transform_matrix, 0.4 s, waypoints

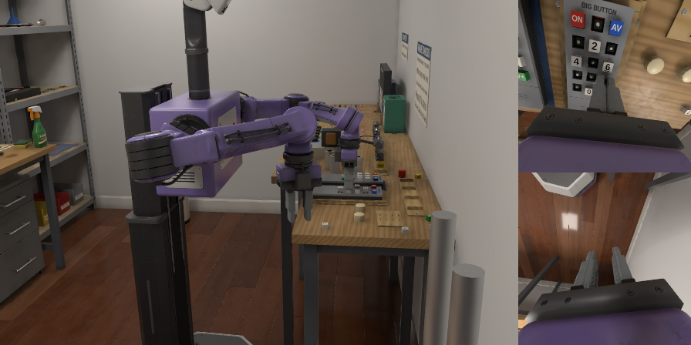R 374 -307 142, 0 0 -100, 92 38 0, 28. L 470 196 58, 0 0 -100, 2 -100 0, 5. Base. Camera 524 -1441 589, -20 94 -29, 98 20 -3
right matrix: -0.381 0.925 -0.001 0.374 0.925 0.381 0.000 -0.307 0.001 -0.001 -1.000 0.142; gripper: 0.028
left matrix: 1.000 0.025 -0.001 0.470 0.025 -1.000 -0.002 0.196 -0.001 0.002 -1.000 0.058; gripper: 0.005
base: 0.000 0.000 0.000

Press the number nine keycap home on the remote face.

left matrix: 1.000 0.025 -0.001 0.470 0.025 -1.000 -0.002 0.196 -0.001 0.002 -1.000 0.035; gripper: 0.008
